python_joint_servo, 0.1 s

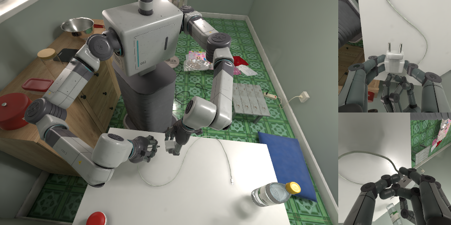R joints 44 65 -27 96 -77 88 82, 528 -299 100, 3 57 -82, -47 73 49, 0, tips 0 3 136, 12 18 148, -12 -18 107. L joints 104 -13 -98 41 -62 79 19, 552 -238 107, -18 -29 -94, 84 -54 0, 33, tips 0 25 145, 12 -25 147, -12 -25 146. Torso joints 204. Camera 747 -425 697, -45 39 -80, 63 78 3
right.servo_j([0.773, 1.133, -0.467, 1.678, -1.352, 1.543, 1.440])
right.gripper.move(0.000)
right.move_thumb(0.000, 0.003, 0.136)
right.move_index(0.012, 0.018, 0.148)
right.move_middle(-0.012, -0.018, 0.107)
left.servo_j([1.810, -0.224, -1.717, 0.722, -1.086, 1.381, 0.330])
left.gripper.move(0.033)
left.move_thumb(0.000, 0.025, 0.145)
left.move_index(0.012, -0.025, 0.147)
left.move_middle(-0.012, -0.025, 0.146)
torso.move(0.204)

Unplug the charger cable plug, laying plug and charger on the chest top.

right.servo_j([0.784, 1.126, -0.472, 1.669, -1.358, 1.550, 1.443])
right.move_thumb(0.000, 0.016, 0.128)
right.move_index(0.012, -0.006, 0.137)
right.move_middle(-0.012, -0.021, 0.106)
left.servo_j([1.810, -0.218, -1.717, 0.734, -1.087, 1.378, 0.334])
left.gripper.move(0.018)
left.move_thumb(0.000, -0.003, 0.133)
left.move_index(0.012, -0.003, 0.139)
left.move_middle(-0.012, -0.003, 0.138)
